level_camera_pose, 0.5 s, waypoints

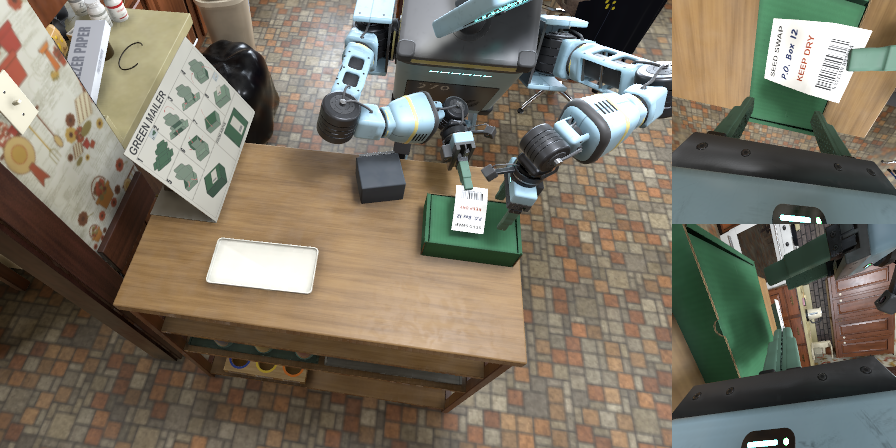R 308 877 633, 10 18 -98, -3 -98 -19, 0. L 376 871 558, -10 99 -6, 16 8 98, 80. Base. Camera 1879, -1 86 52, 100 2 0
R577719408510518402497402481000 L594718390490599494516508598080 B500500500

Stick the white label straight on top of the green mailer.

R577724409510518402497402481000
